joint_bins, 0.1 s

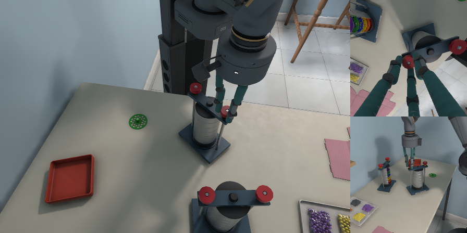R joints -3 51 22 99 -19 70 170, 454 -260 224, 0 0 -100, -84 -54 0, 29. Torso joints 797. Base. Camera 668 -539 657, -50 30 -81, 54 84 -2

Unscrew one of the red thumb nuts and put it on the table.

128 127 128 128 128 128 125 40 128 128 128 128
